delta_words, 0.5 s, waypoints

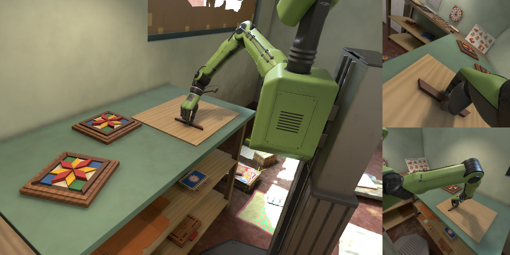R 39 547 1090, 1 100 1, -56 1 -83, 5, tips 15 32 124, 16 60 125, 7 44 71, -10 41 63. Base. Camera 572, 4 47 88, 100 -9 0

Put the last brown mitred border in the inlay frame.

R left 3 up 30 away 4 tipnear 5 cw 1 close 5t501507498i501493498m500500495r500501496 B500500500
